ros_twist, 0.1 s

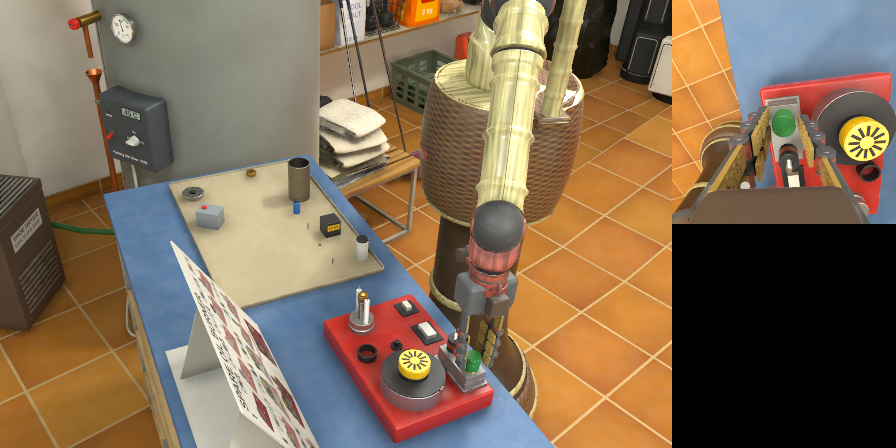R 290 698 117, 0 1 -100, 98 21 1, 35. Base. Camera 685 1513 997, -14 -81 -57, -99 15 2

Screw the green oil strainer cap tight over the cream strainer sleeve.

twist: {linear: {x: 0.000, y: 0.000, z: 0.000}, angular: {x: -0.01, y: 0.00, z: 2.07}}
gripper: {position: 0.035}
cmd_vel: {linear: {x: 0.000, y: 0.000}, angular: {z: 0.00}}
